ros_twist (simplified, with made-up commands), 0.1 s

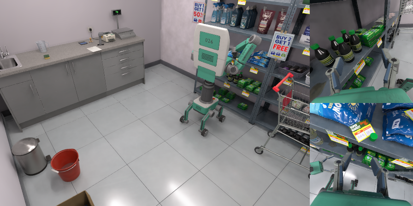R 429 -104 918, 70 7 -71, 9 -100 0, 52. L 424 55 631, 57 -79 -22, -81 -59 0, 94. Base. Camera -2071 -1198 1955, 55 60 -57, 73 -68 0

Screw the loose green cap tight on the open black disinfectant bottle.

right_twist: {linear: {x: 0.000, y: 0.000, z: 0.000}, angular: {x: 0.00, y: 0.00, z: 0.00}}
right_gripper: {position: 0.052}
left_twist: {linear: {x: 0.000, y: 0.000, z: 0.000}, angular: {x: 0.00, y: 0.00, z: 0.00}}
left_gripper: {position: 0.094}
cmd_vel: {linear: {x: 0.053, y: -0.105}, angular: {z: 0.04}}
